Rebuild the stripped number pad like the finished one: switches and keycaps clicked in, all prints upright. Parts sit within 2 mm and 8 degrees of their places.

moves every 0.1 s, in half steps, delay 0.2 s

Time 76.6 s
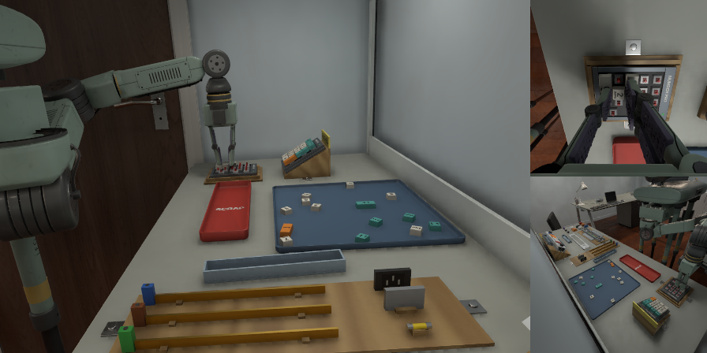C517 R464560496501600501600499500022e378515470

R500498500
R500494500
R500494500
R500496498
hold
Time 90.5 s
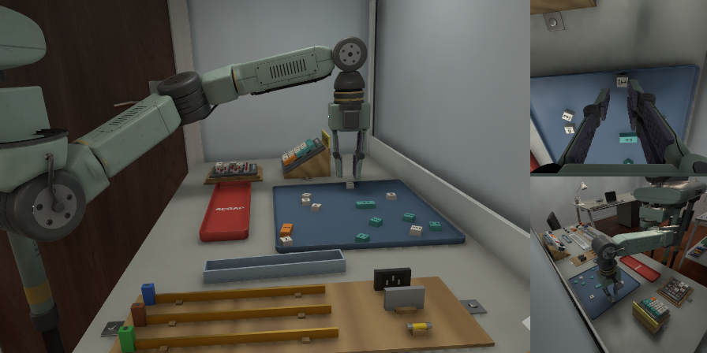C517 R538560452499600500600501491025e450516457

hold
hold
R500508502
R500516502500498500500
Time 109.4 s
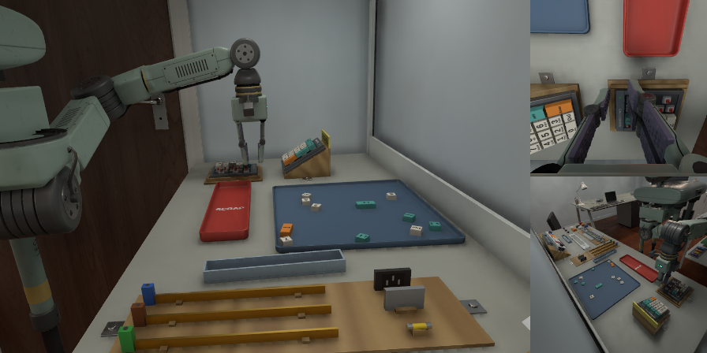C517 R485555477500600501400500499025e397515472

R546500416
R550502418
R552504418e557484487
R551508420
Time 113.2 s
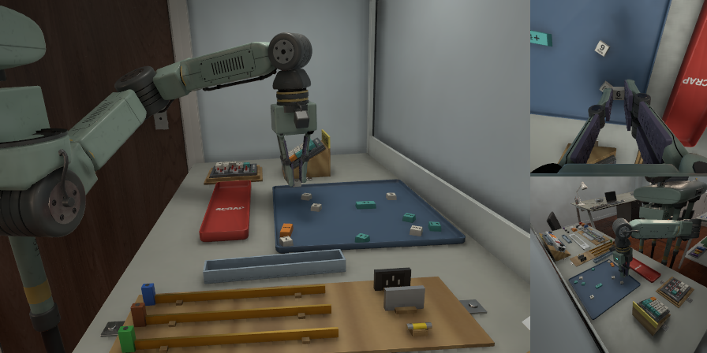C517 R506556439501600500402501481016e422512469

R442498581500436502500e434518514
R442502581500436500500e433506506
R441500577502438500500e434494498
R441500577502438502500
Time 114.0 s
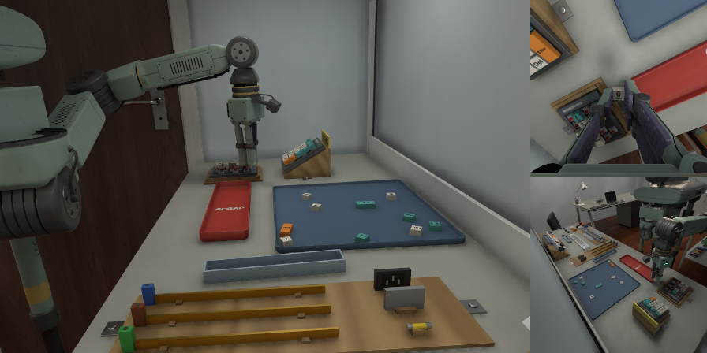C517 R481555474500600500459500409016e392512471

R461510553500462500500e474516502
R475506532500478502500
R489504515500490500500
R497502506
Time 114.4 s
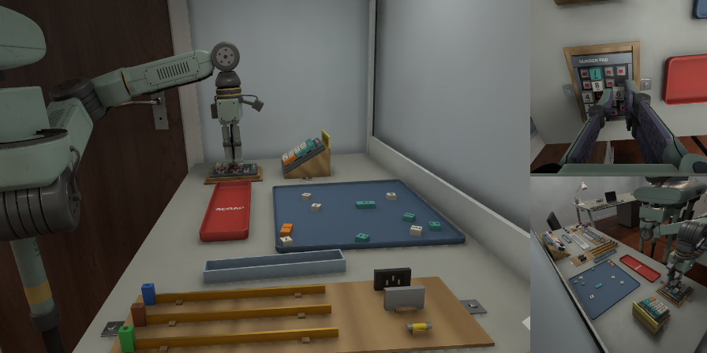C517 R470557489501600500497500400016e383515471

hold
R500500500
hold
hold
R498504500
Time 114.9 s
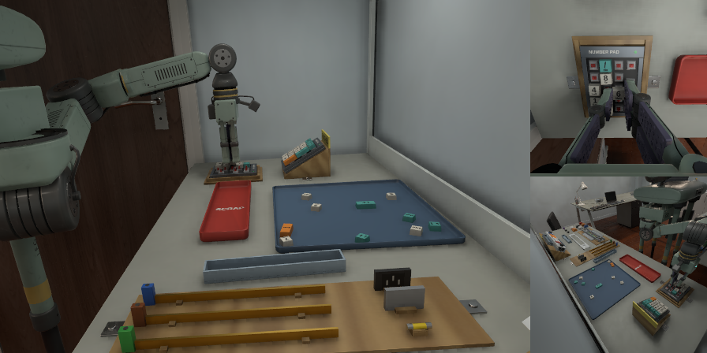C517 R469557491501600500501500400016e382516471

R498508500
R500514500
R500518500
R500512500
R500506500500500500510
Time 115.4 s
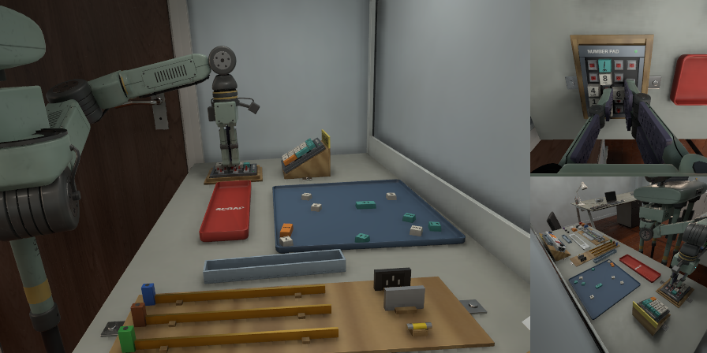C517 R469559491500600500501500400016e382517471

R500504500500500500507
hold
hold
hold
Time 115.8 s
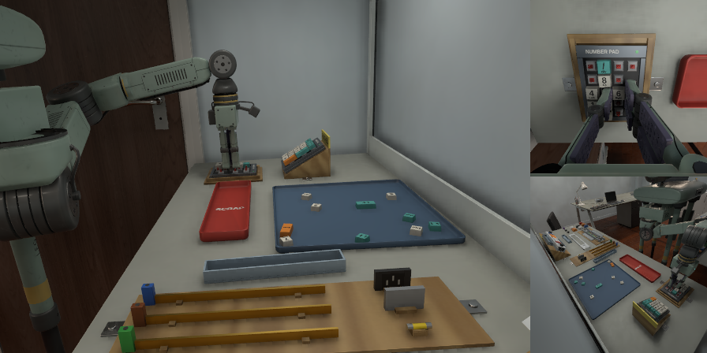C517 R468561491500600500501500400020e382517471

hold
R500494500
R500490500
R500492500
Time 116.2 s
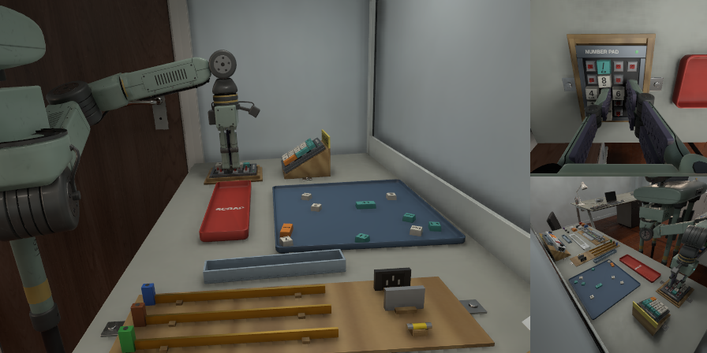C517 R468561491501600500501500400022e382517471

R500496500
hold
R500498500500500500486
hold
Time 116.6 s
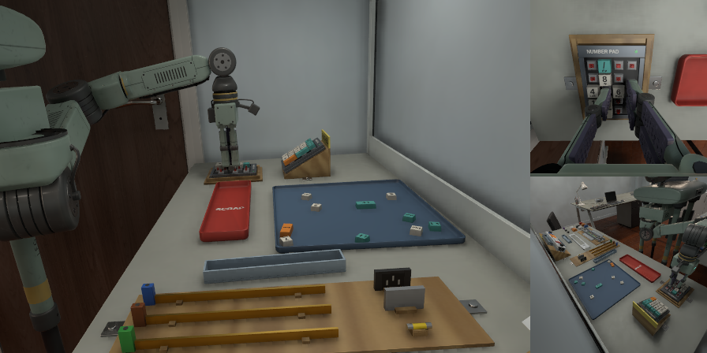C517 R468559491501600500501500400023e382517471

hold
hold
hold
hold
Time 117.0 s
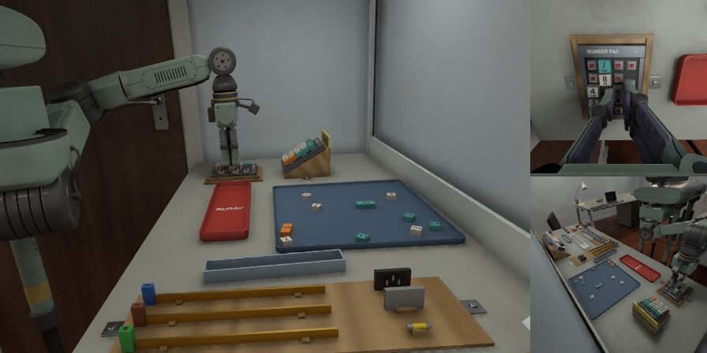C517 R468559491501600500501500400008e382517471

R500506500
R500516500
R500524500
R500530500
R500534500500500502500
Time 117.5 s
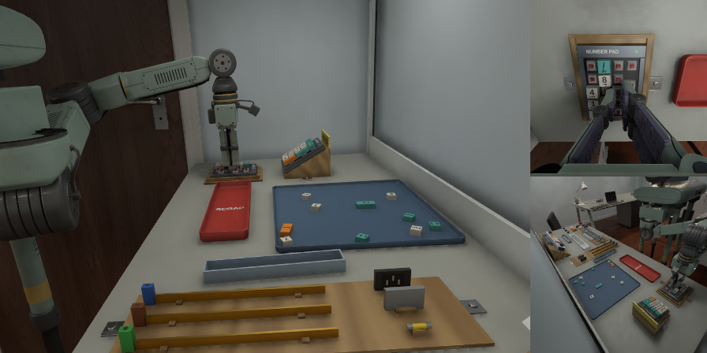C517 R468560491501600500501500400008e382517471

hold
hold
R500512500
R502492500
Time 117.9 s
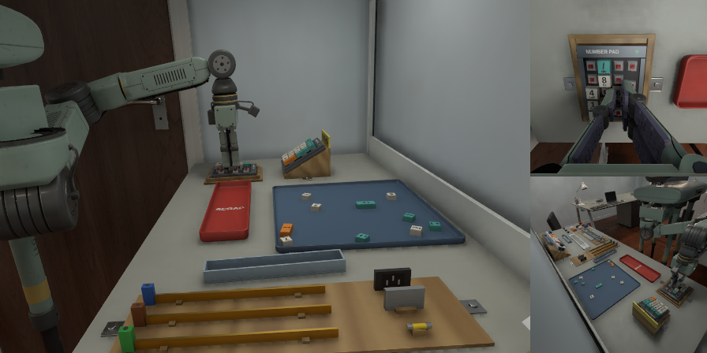C517 R468560491501600501501501400008e382517471

R505482492
R512478481500504500517
R530484459500510500500
R548490438500514500500
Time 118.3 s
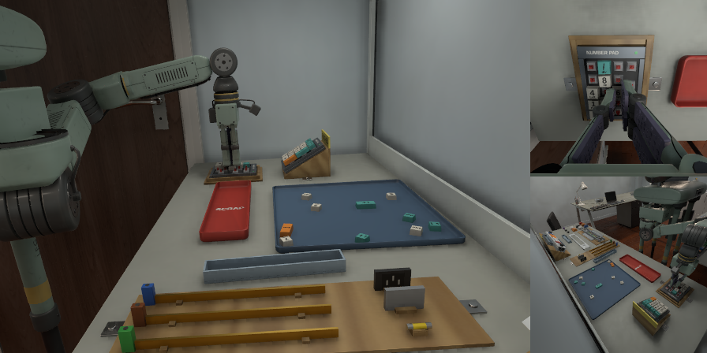C517 R469559490500600500501500400008e383516471

R557492421500516500500
R562494413500516500500
R564498409500518500500
R564500411500518500500
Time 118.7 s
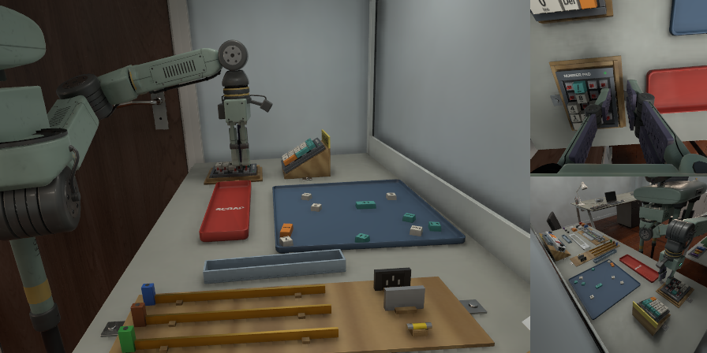C517 R478556478500600500491500400025e390514471

R564500411500518498500
R564500411498518498500
R565500407498518500500
R564504411500518500500
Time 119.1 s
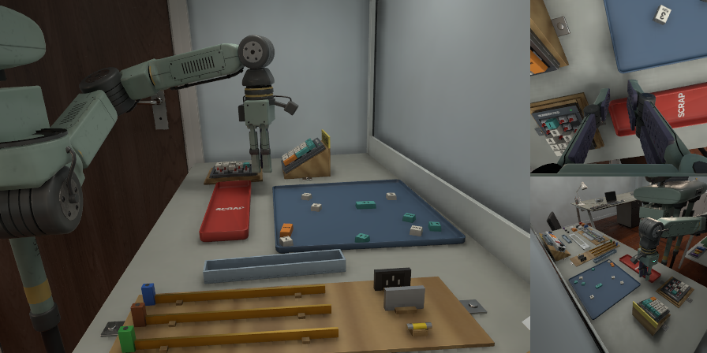C517 R492556458500600501478501402025e404511471

R564510411500518498500
R562516415498516498500
R555518425498514500500
R543518442500510500500
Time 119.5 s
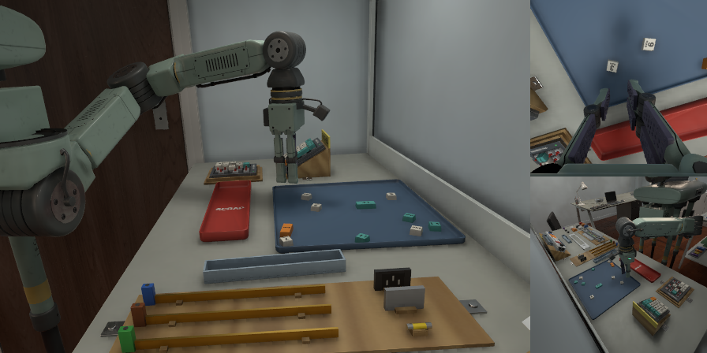C517 R506556438500600501465500406025e422510468

R528516462500506498500
R514512481
hold
hold
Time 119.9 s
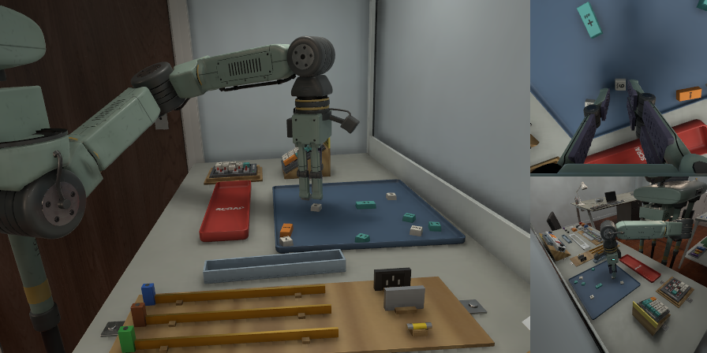C517 R516560424500600500457500410025e435510463

hold
R500500500500502500500
hold
hold
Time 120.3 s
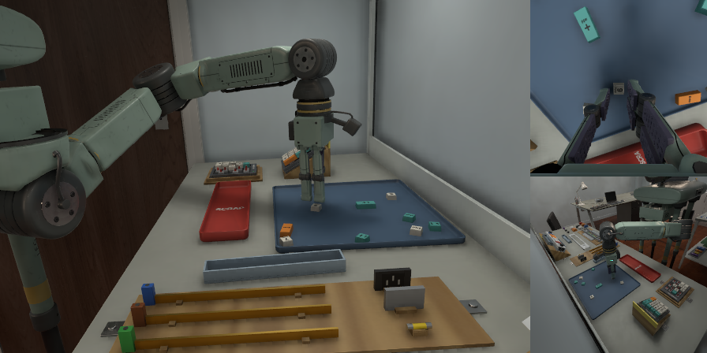C517 R516561423500600500457500410025e435511463

R500508500
R500516500500502500500
R500522502
R500520502
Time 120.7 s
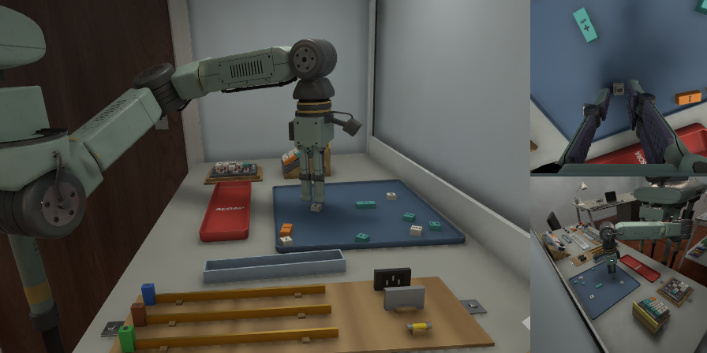C517 R516561423500600500456500410025e436511463

R500514500
hold
R498502500
R500502500500500500475
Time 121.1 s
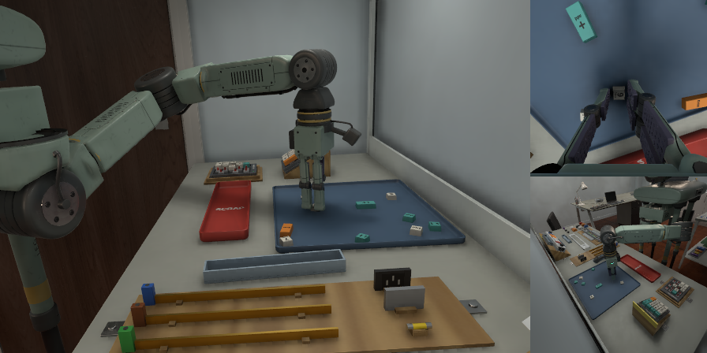C517 R516565424500600500456500410025e436513464

R500500500
hold
hold
hold
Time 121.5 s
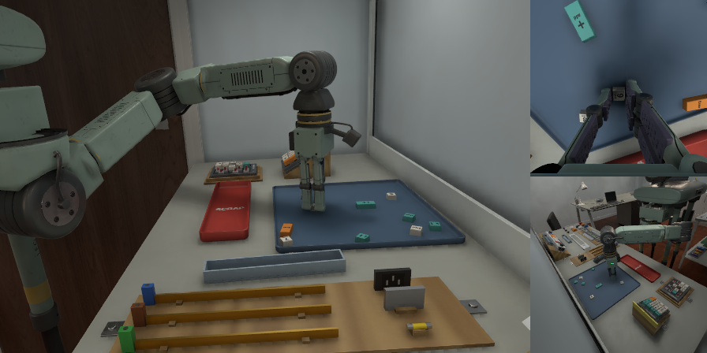C517 R516566424500600500456500410017e436513464

hold
hold
hold
R500488500
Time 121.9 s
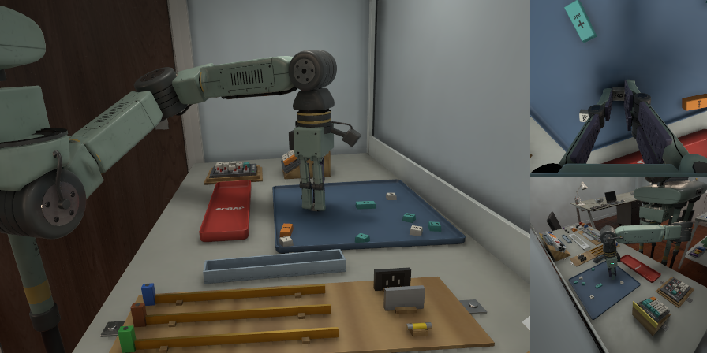C517 R516566424500600500456500410016e436513464

R500476500
R495468506500494500500
R491466515500486500500
R479470536500470500500e473506514
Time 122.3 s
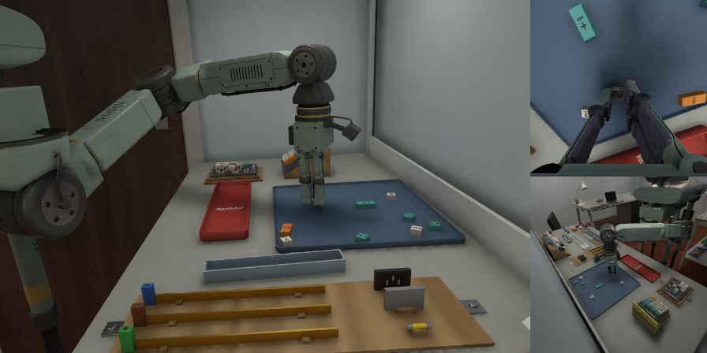C517 R516562424500600500456500410016e435512464

R463474557500450500500e456510522
R455482570498438500500e438494518
R451488574500432500500e431482512
R449496578500430502500e431490512
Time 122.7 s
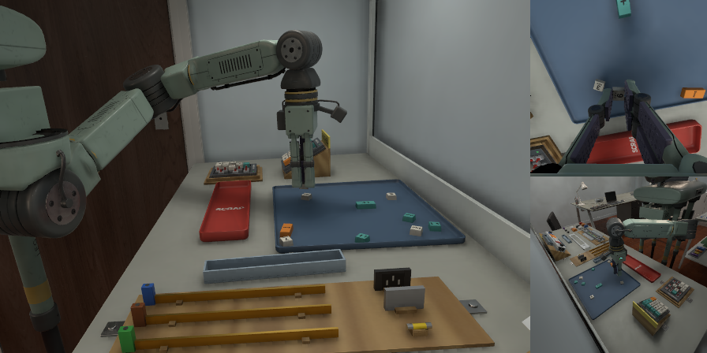C517 R510556433501600500484500401016e429511466

R449500580500430502500e436514518
R451500578500432500500e442518517
R451500578502432500500
R449500578500430502500e443506507
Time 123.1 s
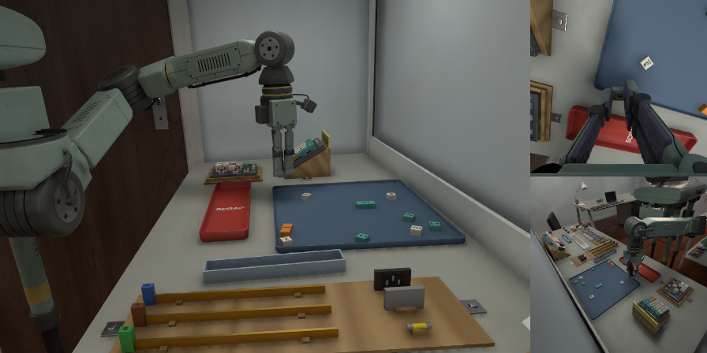C517 R499555450500600499536499407016e414511470

R449500578500430502500e449520509
R451502578500432500500e449512503
R451502578502432500500e448496495
R449502578502430500500e452492494
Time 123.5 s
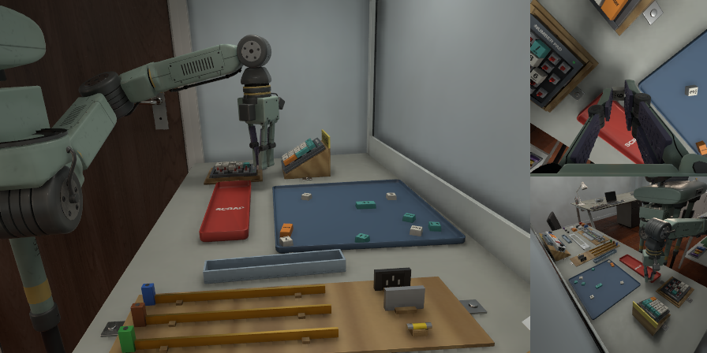C517 R488555468500600499578499438016e401513472

R451504576500434500500
R456508566500446500500
R465508553500458500500
R479508532502474500500
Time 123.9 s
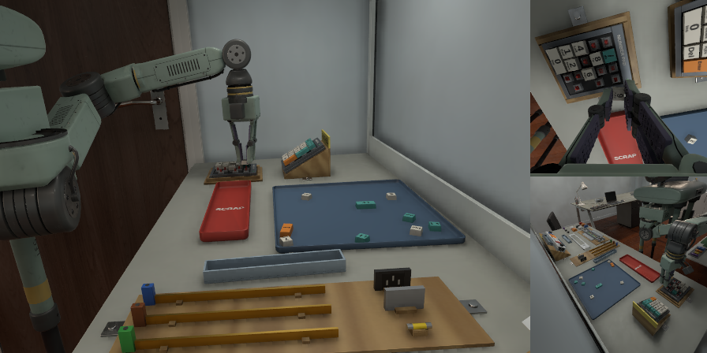C517 R477556485501600499599499484016e390513471

R491506515502488502500
R497502506
R500500502500500500500
hold
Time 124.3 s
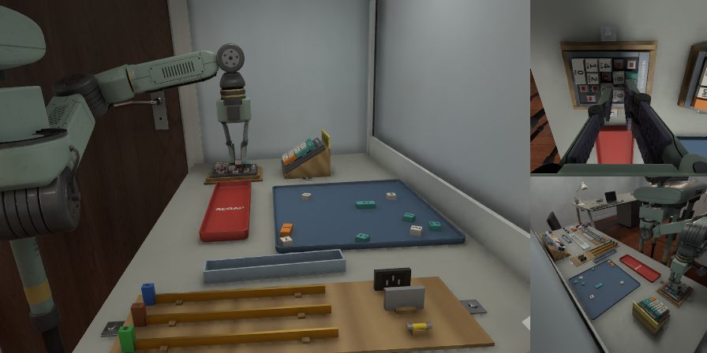C517 R473557491500600500600500501016e387513471

hold
R500504498
R500508498
R500512500
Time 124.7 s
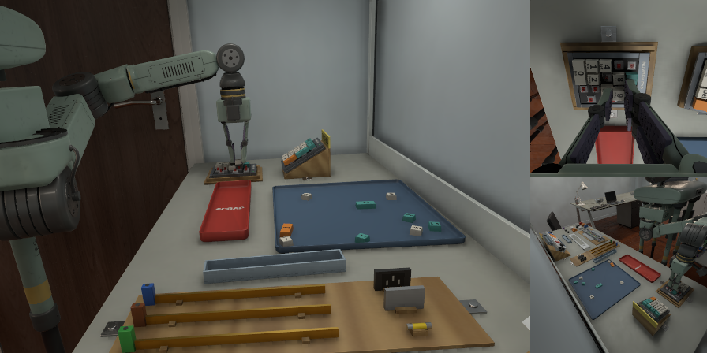C517 R473557491500600500600500501016e387513471

R500514500
R500510500
R500504500500500500510
R500502502500500500506
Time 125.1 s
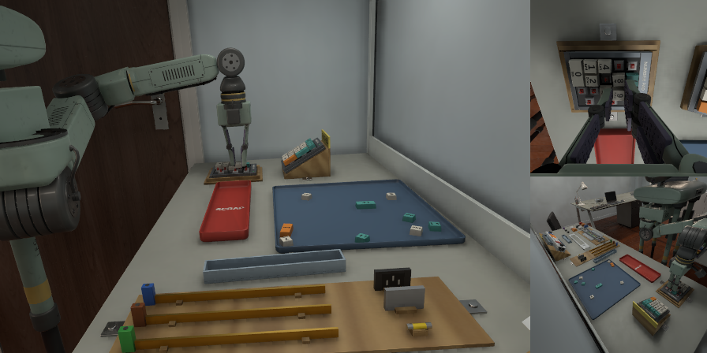C517 R473560491500600500600500501016e386514471

hold
hold
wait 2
R500498500
R500494500
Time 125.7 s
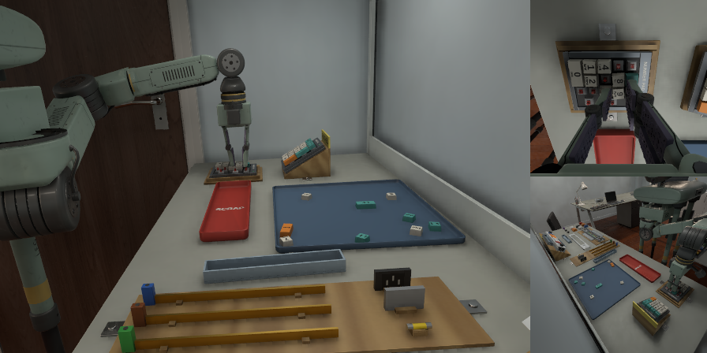C517 R473560491500600500600500501022e386514471

R500494500
hold
hold
R500500500500500500486
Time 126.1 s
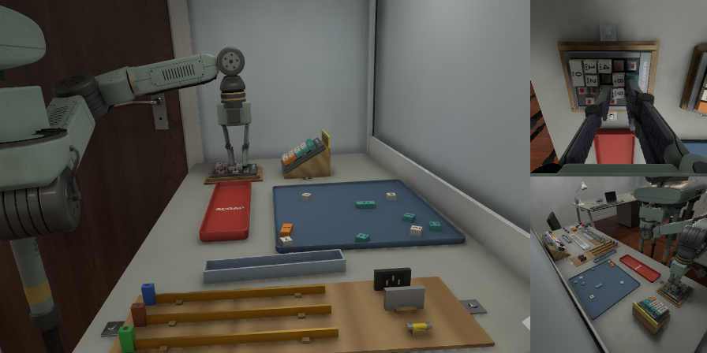C517 R473559491500600500600500501022e386514471

hold
hold
hold
hold
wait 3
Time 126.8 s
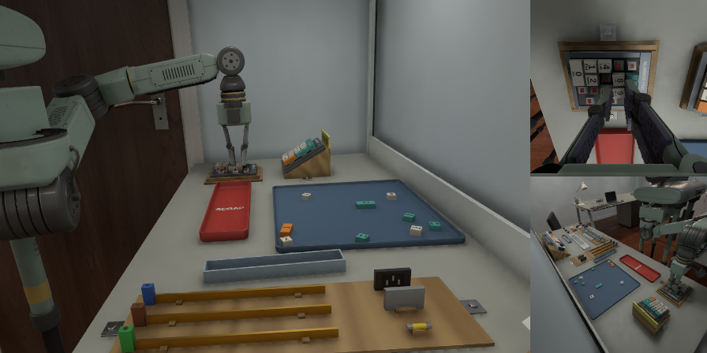C517 R473559491500600500600500501013e386513471

R500506500
R500514500
R500522500
R500530500
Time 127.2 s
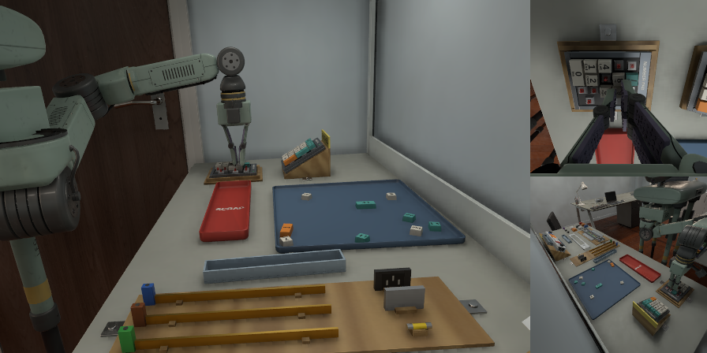C517 R473559491500600500600500501006e386514471

R500536500
hold
hold
R500512500
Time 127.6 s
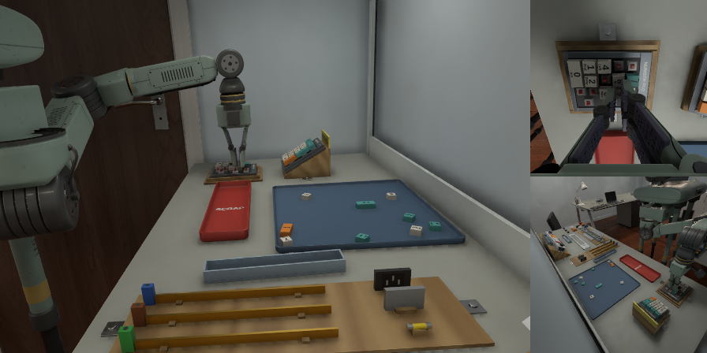C517 R473560491501600501600499501006e386514471

R500492500
R505482494498502500500
R511478485500506500518
R529486465500512500500
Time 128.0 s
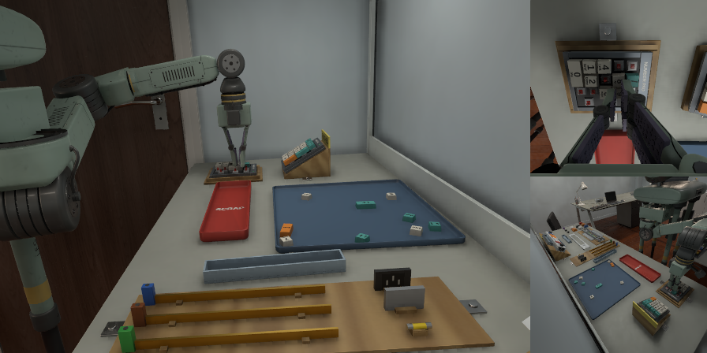C517 R473560491500600500600500501006e386514471

R547490442500518500500
R557490427500524500500
R559494423500526500500
R564498419500528500500e563516510
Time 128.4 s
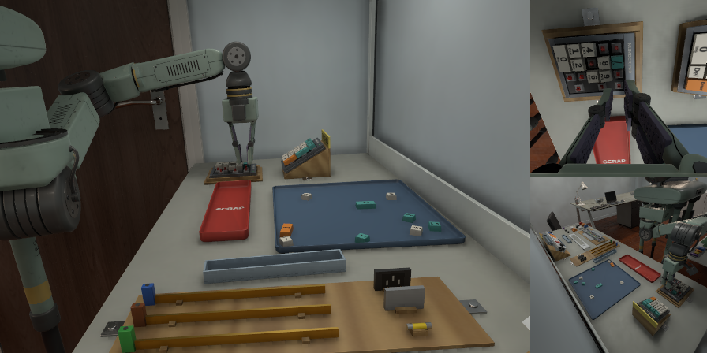C517 R480556483500600500600500492020e391512471

R563500421500526500500e569528512
R563502421500526500500e570518504
R564504419500526500500
R563508421500526500500
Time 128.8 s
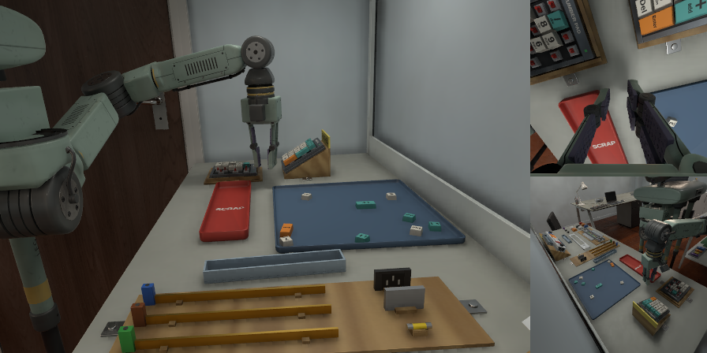C517 R493555466500600500596500472024e405514472

R563514421498526500500
R552520432498522498500
R541520447500516498500
R527516466500510498500
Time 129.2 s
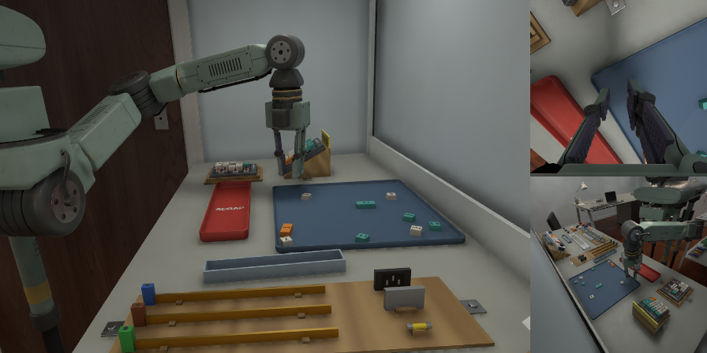C517 R507557448499600500588501453024e421514470

R513510485
R504506496
R500502498
hold
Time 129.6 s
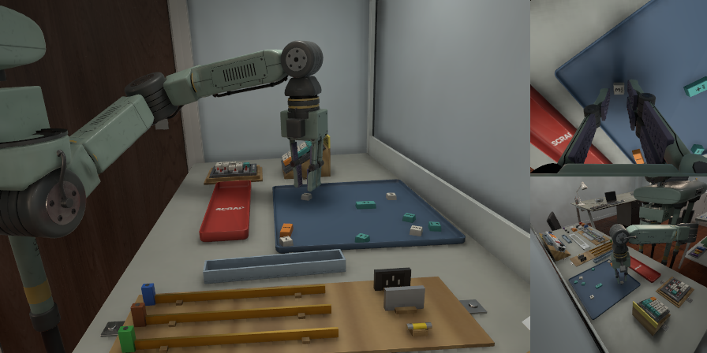C517 R513561440500600500584500446024e428515468

hold
R500506502500498500500
R498514502500496500500
R498520500
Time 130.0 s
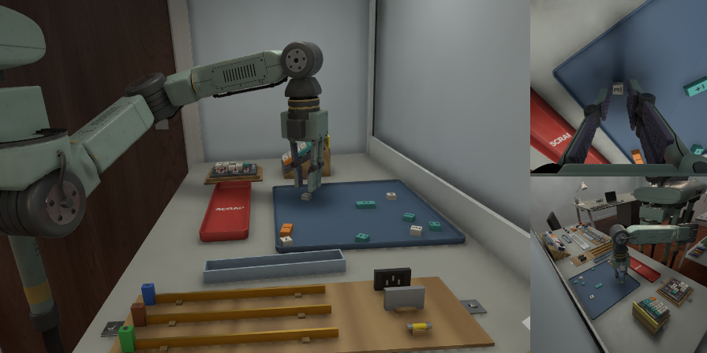C517 R513561440501600500584500446024e428516468

R500522500500498500500
R500514500
R500506500
hold
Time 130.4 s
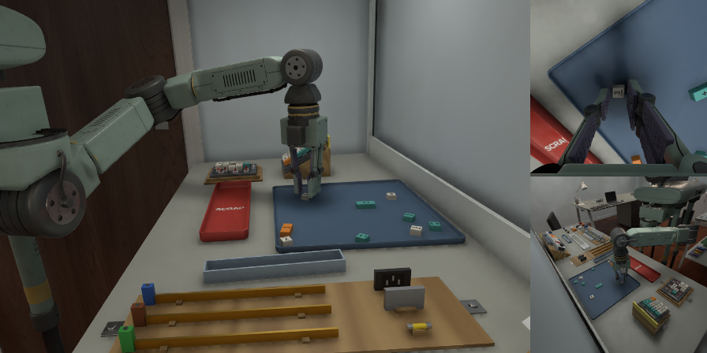C517 R513565440500600500585500448024e428517469

R500502500500500500475
hold
hold
hold
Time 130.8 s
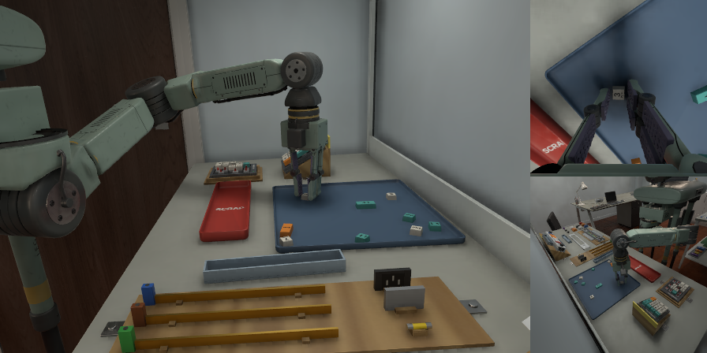C517 R513566440500600500586500448024e428517469

hold
hold
hold
hold
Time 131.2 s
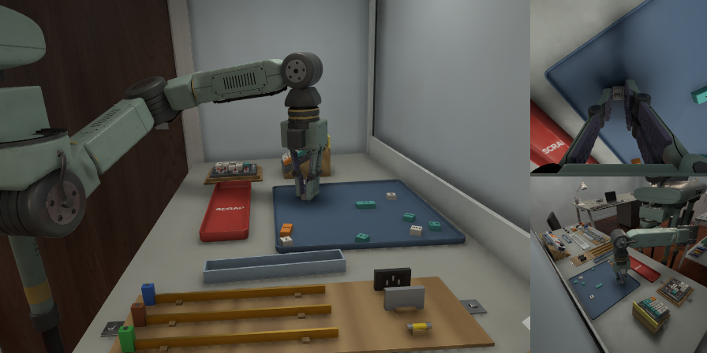C517 R513566440500600500586500448016e428517469

R500486500
R500474502
R496468504500506500500
R491468509500514500500
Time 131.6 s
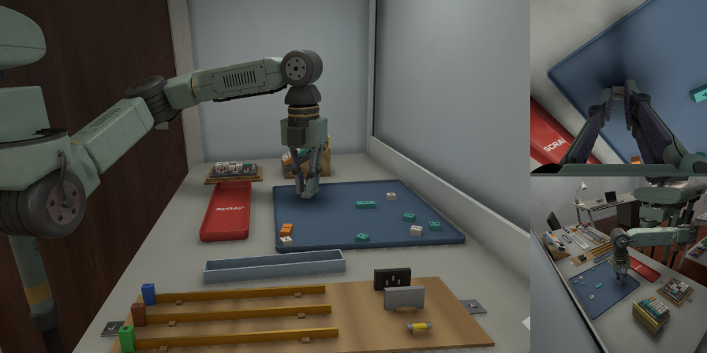C517 R513564440501600500586500448016e428517469

R480470520500532502500
R467474533500550502500
R460482543500560500500
R453490548500568500500
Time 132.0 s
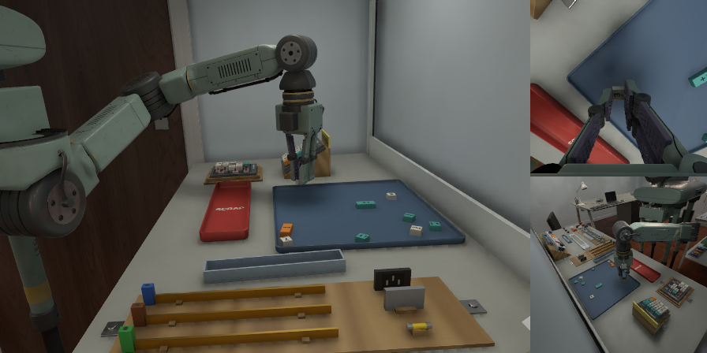C517 R510557443500600500575500434016e426515469

R453496548500570502500e453512514
R456498546500570502500e449502509
R454500546502570500500e449502507
R454500546502570500500e445494503
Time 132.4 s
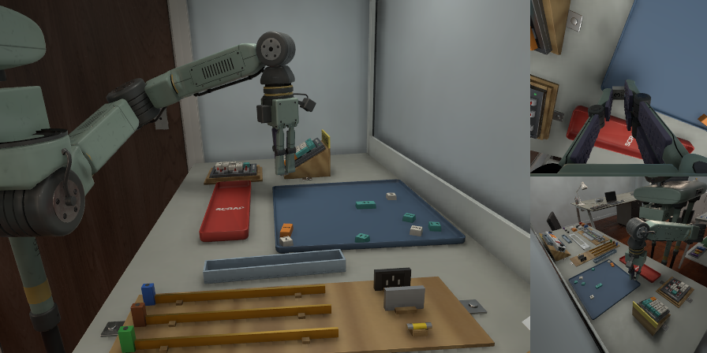C517 R500555454500600500533500406016e416518473

R453500548500572502500e449502503
R453500548500572502500e452500502
R456502546500570500500e452498500
R456500546500570500500e454504500
